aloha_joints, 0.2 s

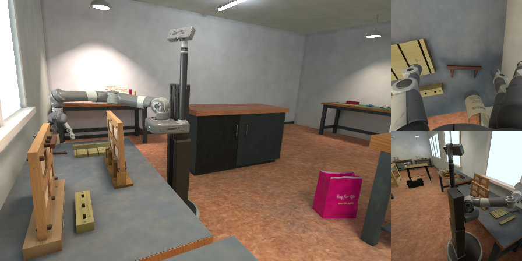R joints 39 84 90 68 131 -107 -106, 760 -45 134, 5 4 -100, 98 -19 4, 152, tips 0 -91 176, 30 125 157, 0 89 178, -30 125 156. Torso joints 793. Base. Camera 586 1704 567, -43 -87 -22, -90 43 5
[0.687, 1.463, 1.571, 1.192, 2.279, -1.874, -1.843, 1.00, 0.000, -0.091, 0.176, 0.030, 0.125, 0.157, 0.000, 0.089, 0.178, -0.030, 0.125, 0.156, 0.793, 0.000, 0.000, 0.000]

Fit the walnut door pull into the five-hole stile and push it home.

[0.636, 1.511, 1.544, 1.036, 2.239, -1.878, -1.949, 1.00, 0.000, -0.092, 0.176, 0.030, 0.125, 0.156, 0.000, 0.089, 0.178, -0.030, 0.126, 0.156, 0.793, 0.000, 0.000, 0.000]
